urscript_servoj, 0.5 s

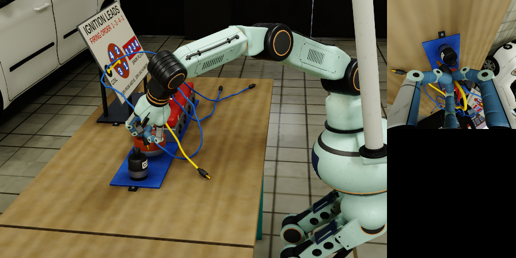R joints -49 50 40 -39 85 90, 529 408 169, 38 -34 -86, 69 -51 51, 2, tips 0 -7 128, 9 2 134, -10 2 134. Torso joints 211. Base. Camera 155 1640 770, 17 -89 -42, -98 -17 -3
servoj([-0.8532, 0.8713, 0.6991, -0.6782, 1.4821, 1.5683])
rq_move(251)
set_thumb([0.000, -0.007, 0.128])
set_index([0.009, 0.002, 0.134])
set_middle([-0.010, 0.002, 0.134])
set_torso([0.211])
set_base([0.000, 0.000, 0.0000])

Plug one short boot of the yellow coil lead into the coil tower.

servoj([-0.8913, 0.7421, 1.1215, -1.1910, 1.3011, 1.8171])
rq_move(255)
set_thumb([0.000, -0.002, 0.126])
set_index([-0.010, -0.005, 0.118])
set_middle([0.010, -0.005, 0.118])
set_base([0.000, 0.000, -0.0003])
